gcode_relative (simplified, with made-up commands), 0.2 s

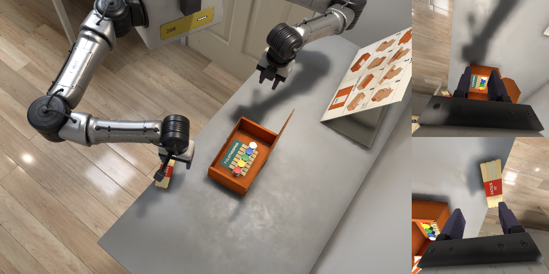R 482 -253 946, 0 0 -100, -70 -71 0, 67. L 424 111 1051, 0 0 -100, 87 48 0, 34. Base. Camera 863 -436 1893, -38 28 -88, 50 86 6

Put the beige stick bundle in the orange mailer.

T1 G91 G1 X-10.6 Y-28.2 Z-8.1 A0.1 B0.0 C1.8 S67.2
